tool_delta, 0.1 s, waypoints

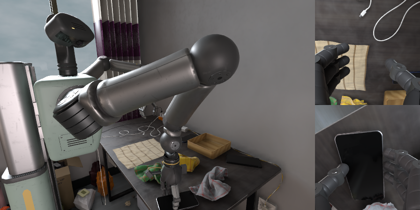R 36 500 558, 0 100 0, -21 0 98, 57, tips 0 -41 145, 23 33 147, 0 34 147, -23 35 147. L -73 352 1176, 0 100 0, 86 0 52, 60, tips 0 39 145, 23 -38 147, 0 -38 147, -23 -38 147. Base. Camera 1255, -1 23 97, 100 4 0

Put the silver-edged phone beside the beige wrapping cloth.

R514500496500500502486t500512499i500493499m500493499r500492499 L501499499499500501501t500500500i500500499m500500499r500500499
